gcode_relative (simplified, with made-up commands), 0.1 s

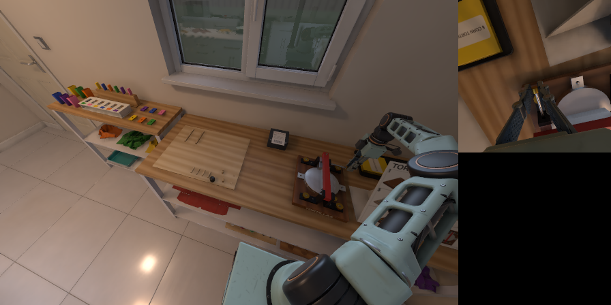R 648 -278 89, 0 0 -100, -100 3 0, 16. Base. Camera -6 161 730, 62 22 -75, 33 -94 0

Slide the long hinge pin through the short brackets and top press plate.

G91 G1 X0.1 Y4.7 Z0.7 A0.0 B0.0 C0.0 S0.0
